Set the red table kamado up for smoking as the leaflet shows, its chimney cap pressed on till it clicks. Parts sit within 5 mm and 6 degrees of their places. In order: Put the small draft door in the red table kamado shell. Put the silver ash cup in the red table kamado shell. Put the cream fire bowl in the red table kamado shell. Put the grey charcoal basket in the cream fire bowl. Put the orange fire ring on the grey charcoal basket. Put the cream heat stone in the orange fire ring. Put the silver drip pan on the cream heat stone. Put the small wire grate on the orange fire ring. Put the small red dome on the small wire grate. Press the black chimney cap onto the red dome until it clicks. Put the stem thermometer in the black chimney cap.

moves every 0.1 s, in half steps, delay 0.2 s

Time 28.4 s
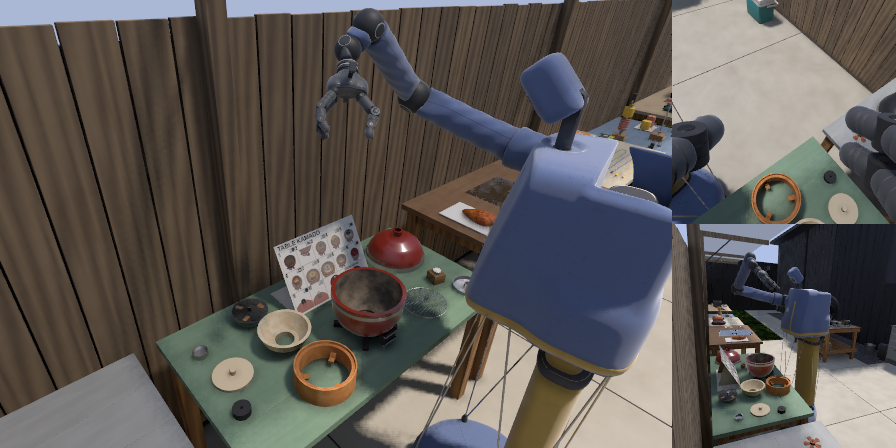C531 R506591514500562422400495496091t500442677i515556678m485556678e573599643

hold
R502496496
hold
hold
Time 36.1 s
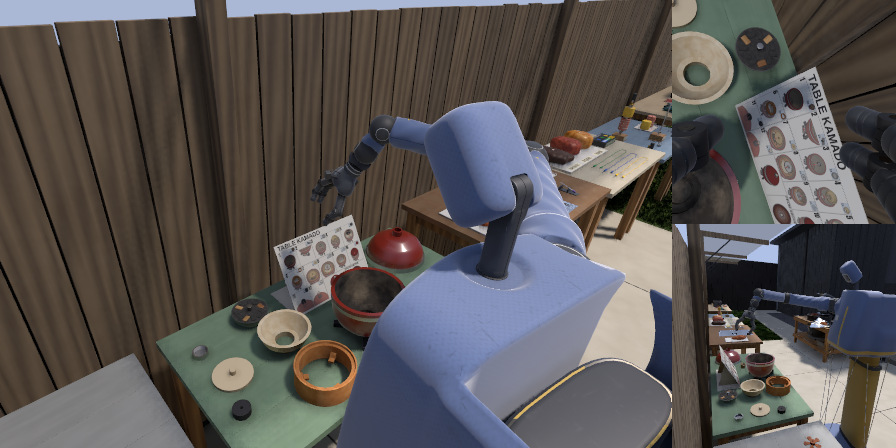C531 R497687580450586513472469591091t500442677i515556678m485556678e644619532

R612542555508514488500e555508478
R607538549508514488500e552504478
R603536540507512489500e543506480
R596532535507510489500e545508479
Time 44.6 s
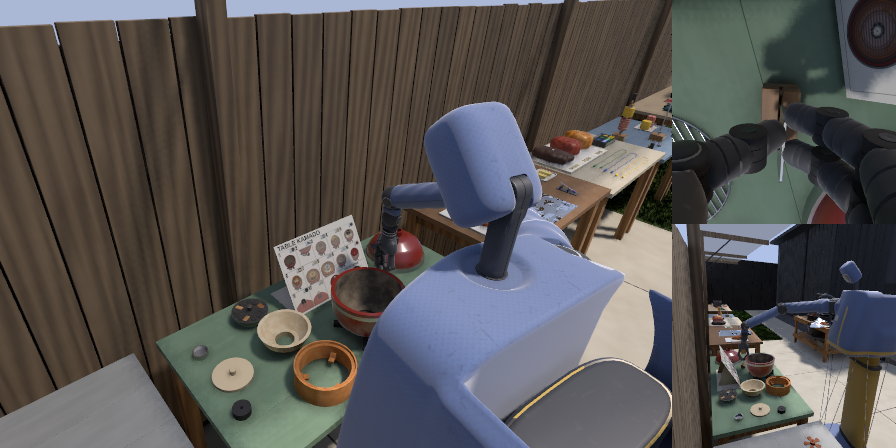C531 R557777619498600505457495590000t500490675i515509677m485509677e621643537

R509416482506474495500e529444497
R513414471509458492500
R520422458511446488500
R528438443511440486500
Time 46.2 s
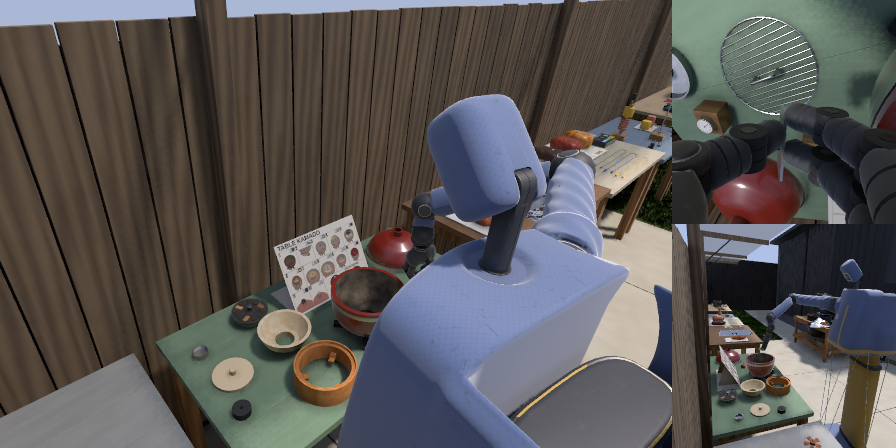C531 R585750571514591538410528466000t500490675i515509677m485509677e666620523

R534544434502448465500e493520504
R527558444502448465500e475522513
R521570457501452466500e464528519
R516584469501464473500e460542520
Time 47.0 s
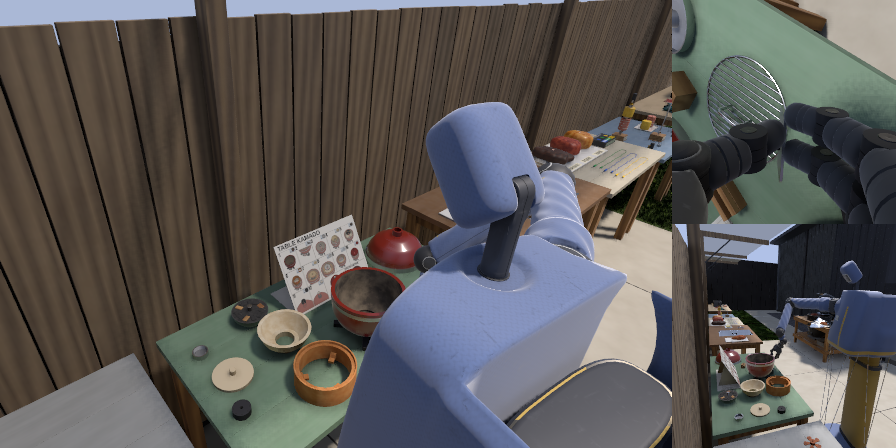C531 R596781552523582553469558424000t500490675i515509677m485509677e655634528

R499556496500500503500e515550487
R499536496e526540484
R502522496t500512494i500489495m500490496e524528485
R496508495t500504499i500496499m500497499e520518489
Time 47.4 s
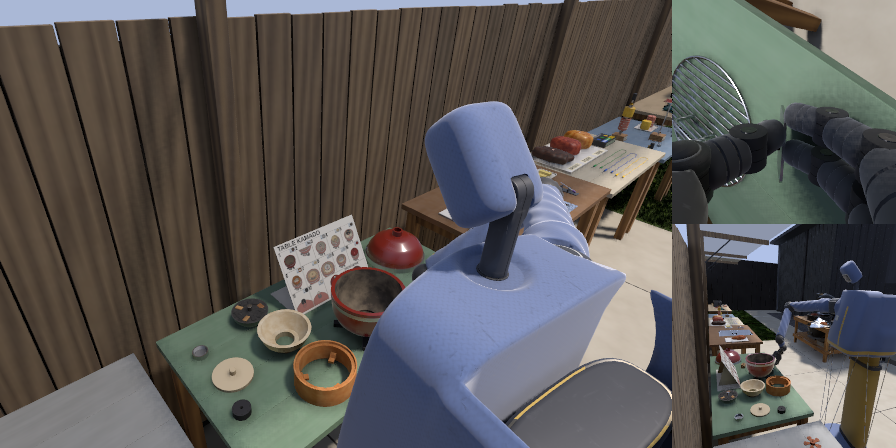C531 R596794551523582553469557424000t500490675i515509677m485509677e653643528

R498504491t500499500i500501500m500501500e520516489
R495500491t500498500i500502500m500502500e514514491
R496498488t500497500i500503500m500503500e514514491
R493496485t500496500i500504500m500504500
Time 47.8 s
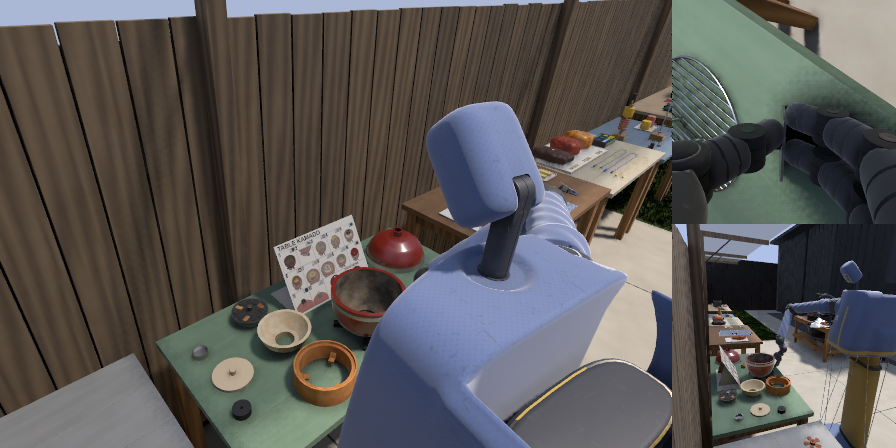C531 R596797550522582553469557424001t500488676i515511678m485511678e656649526

R495496484t500490500i500510500m500509500
R495496484m500508500
R493492485
R494482487494500502500
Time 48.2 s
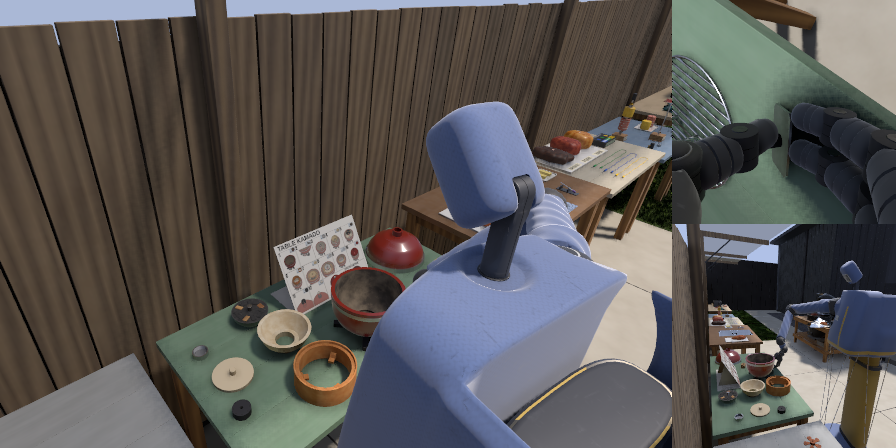C531 R595797548522582553468557424016t500480676i515519678m485518678e656650525

R496474488490500503500
R498470491488500504500m500501500
R498472494489500506500t500502501i500498500m500499500
R497480497492504506500t500502499i500497499m500497499
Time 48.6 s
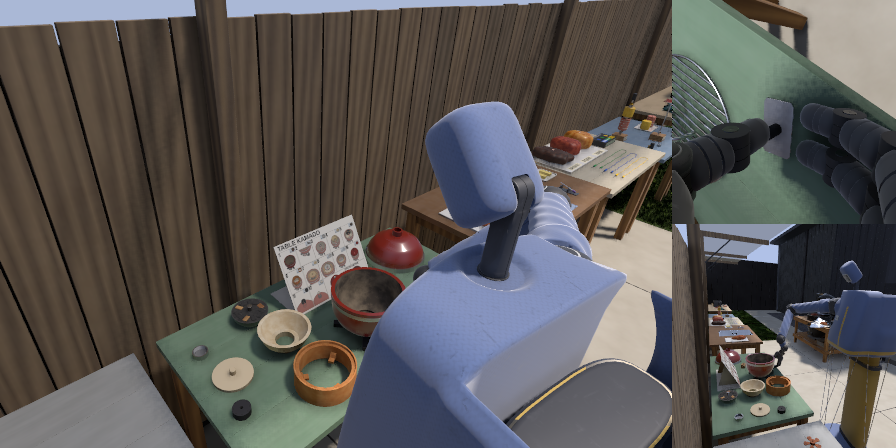C531 R594793546520586548467552421021t500477676i515521678m485521678e660647524

R500492500495508507500t500501500i500498500m500499500
R500496503498514510500t500504499i500497499m500497499
R500496503497520513500t500498501i500501501m500501501
R501496504496526514500t500503499i500498499m500497499
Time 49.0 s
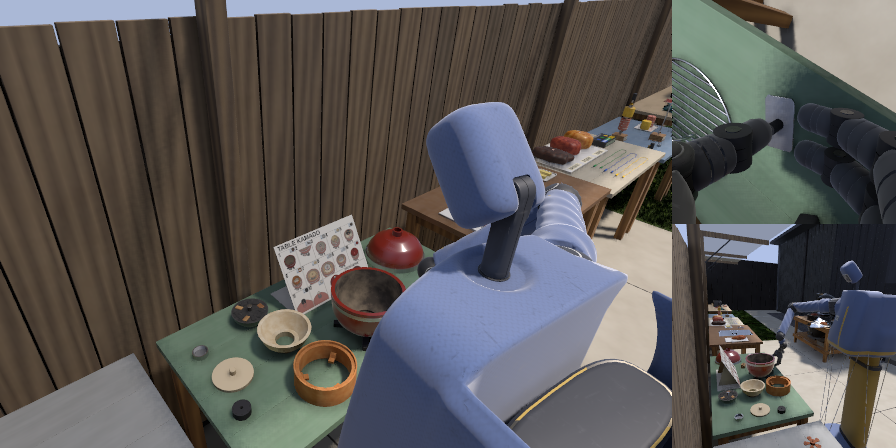C531 R594791546518588543462547420017t500479676i515519678m485519677e664645522

R502496506497530515500t500499501i500501501m500501501
R502496506495532517500e518494490
R501496507495532517500
R501496507494532515500t500499500
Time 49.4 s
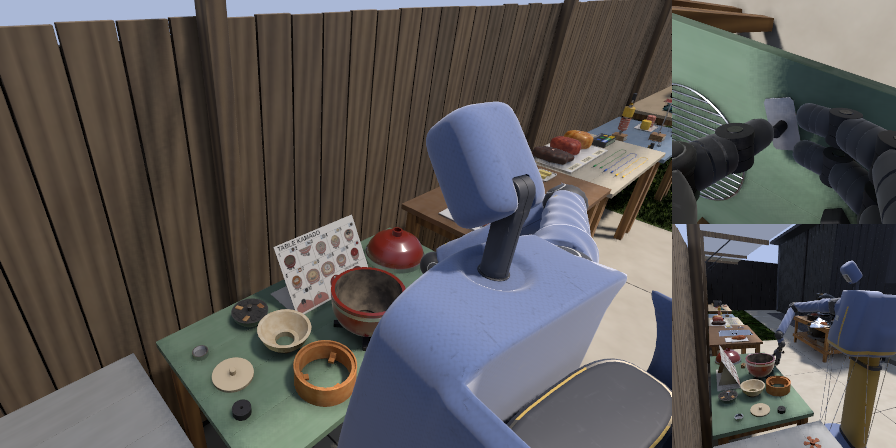C531 R594791547516592536438538431016t500480676i515519678m485519678e668644520

R502496506494532515500
R501496507494534515500
R501496507494534515500
R499496506495532512500
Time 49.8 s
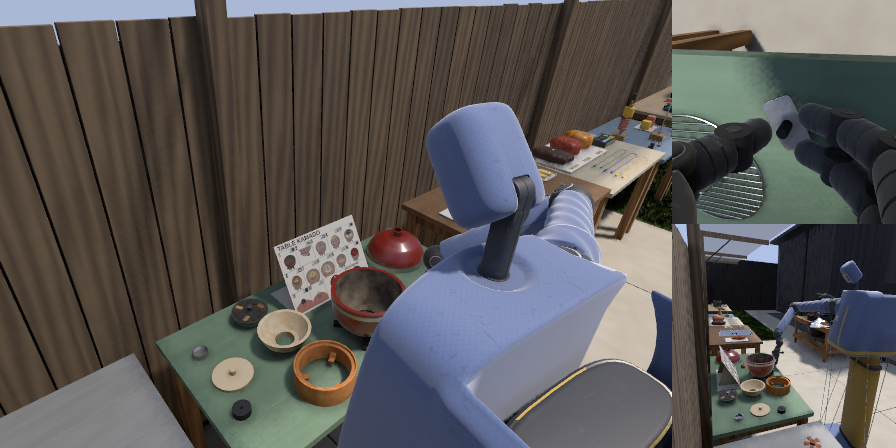C531 R594791549513595528419527448018t500479676i515520678m485520678e672644518

R501494504495534512500e505496496
R502494506493534511500
R502496509493534511500
R502498506493534511500
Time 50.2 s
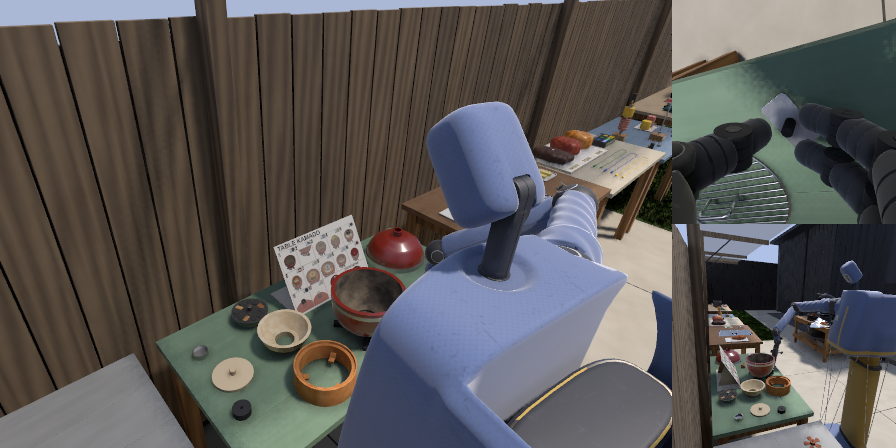C531 R594791551510597521406517470018t500479676i515520678m485520678e673643517

R501496507492534509500
R501496507492534509500
R501496507492534509500
R502496506492534506500
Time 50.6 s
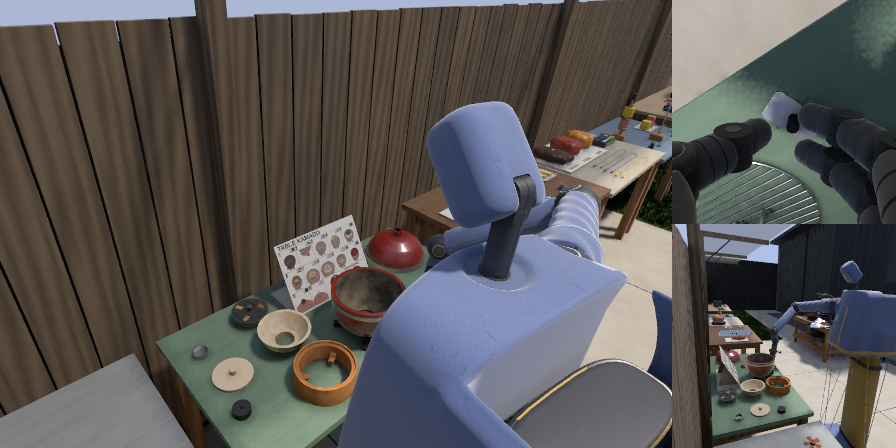C531 R595791553507599513400508495018t500479676i515520678m485520678e674643516

R502496506492534506500e498500501
R499496506492534506500
R499496506491532505500
R501496504493526504500
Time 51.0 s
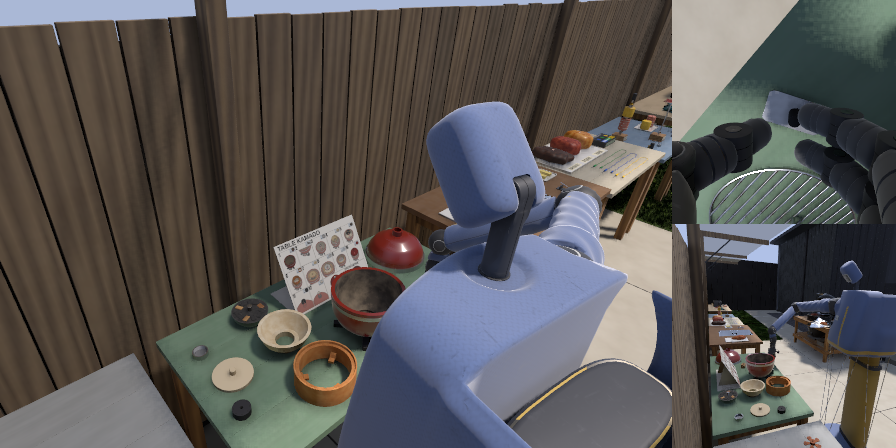C531 R595791554505600506402504517018t500479676i515520678m485520678e675643516

R501496502494520502500
R501496502497514503500
R498496501498510501500
R499496498
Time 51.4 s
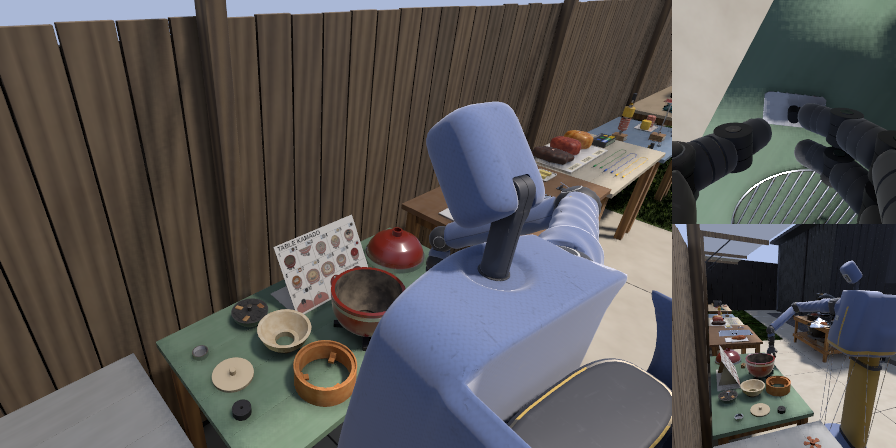C531 R595791556503600499407503536018t500479676i515520678m485520678e675644516

hold
hold
R498514494
R497530490
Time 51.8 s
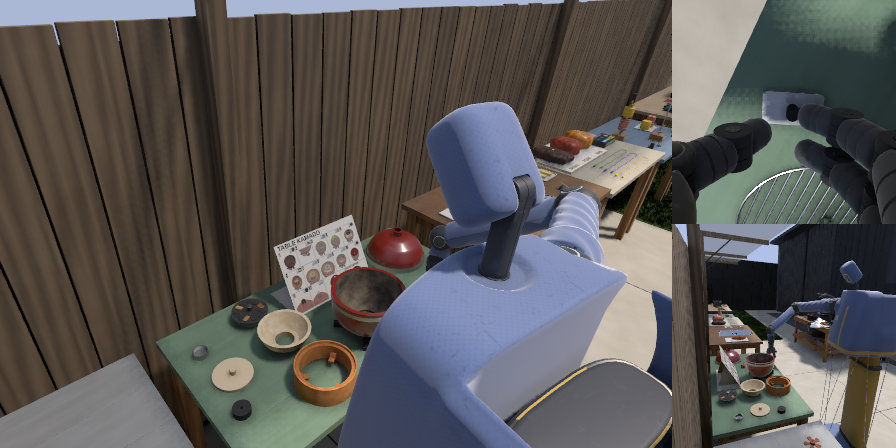C531 R595791556502600499408503538018t500479676i515520678m485520678e675644516

R495532491
R498526494
R499514496e491504505
hold
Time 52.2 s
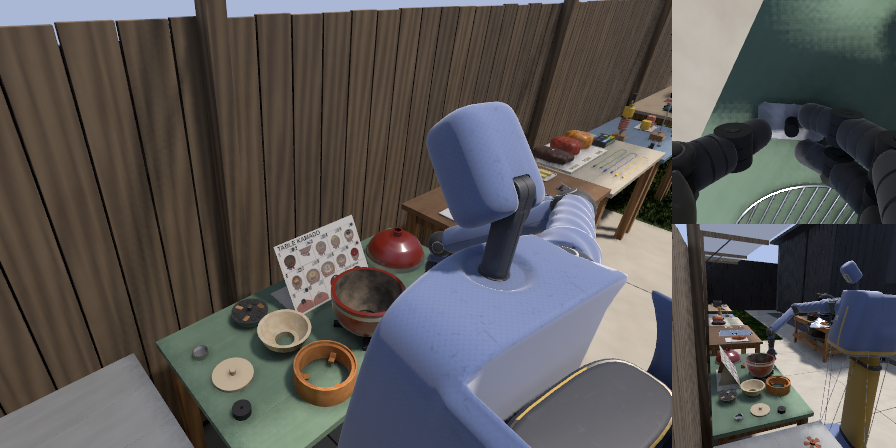C531 R595798555503600499408503538018t500479676i515520678m485520678e672648517

hold
R500496497t500504500i500495500m500495500
Ri500494500
Rt500504501i500494500m500494500
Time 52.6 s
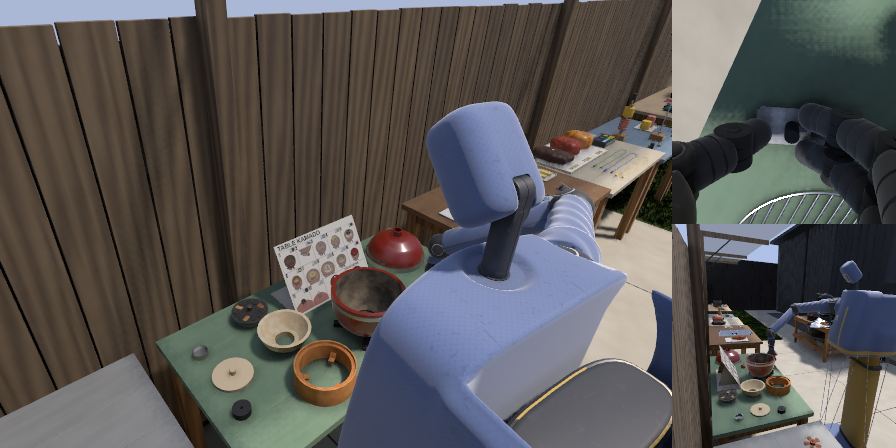C531 R595798554502600499408503538018t500479676i515520678m485519678e672647518

Rt500504501i500494500m500494500
Rt500505500i500494500m500494500
Rt500506500i500494500m500494500
Rt500506500i500495500m500495500
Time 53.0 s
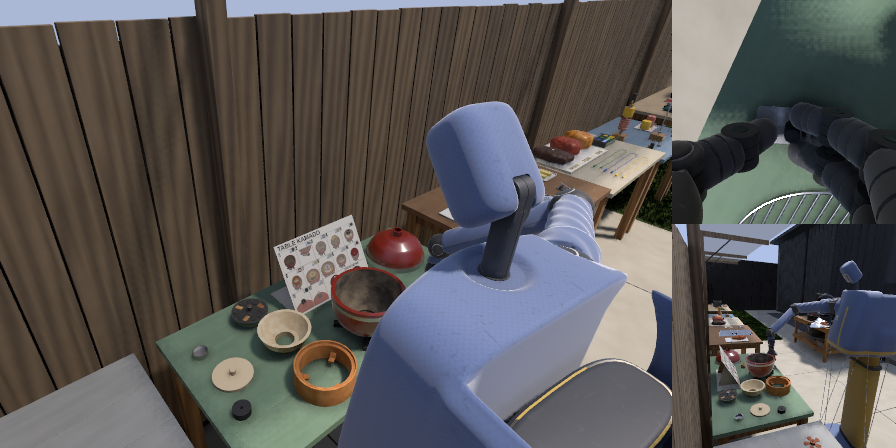C531 R595798555502600499408503538004t500485677i515512679m485512679e672647518

R500500497t500501499i500498499m500498499
R500504497t500500499
R499506498
R499504498t500502500i500498500m500498500
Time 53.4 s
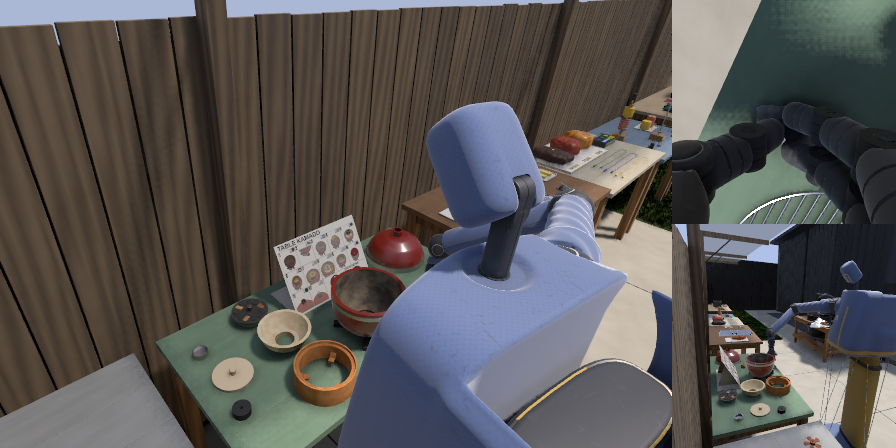C531 R595799554502600499408503538000t500488676i515508678m485508678e671647518

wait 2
R500502497m500499500
hold
R500500497
R500492497
R500480497
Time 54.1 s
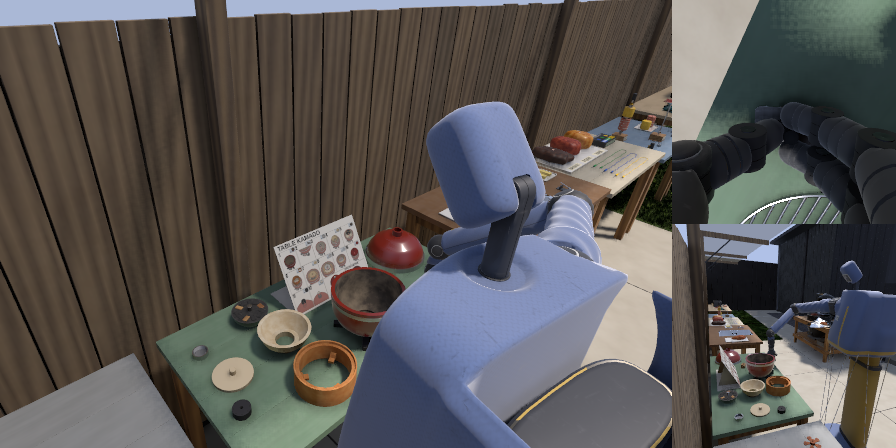C531 R595799555502600499408503538000t500489677i515507678m485507678e671648518

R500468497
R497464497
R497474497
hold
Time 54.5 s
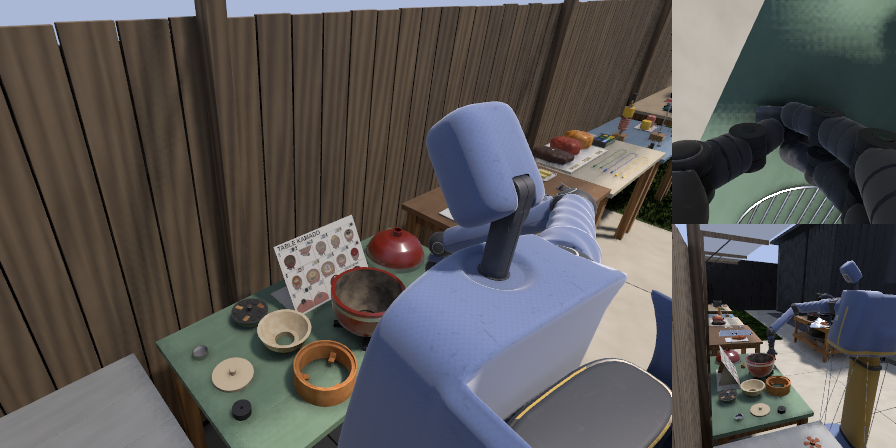C531 R595795554502600499408503538000t500489677i515507678m485507678e673646517

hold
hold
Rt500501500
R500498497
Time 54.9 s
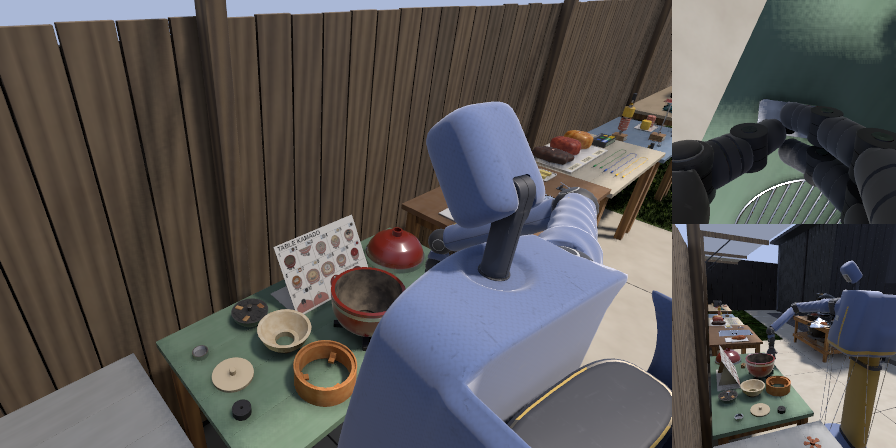C531 R594793554502600499408503538000t500490677i515506678m485507678e673645517

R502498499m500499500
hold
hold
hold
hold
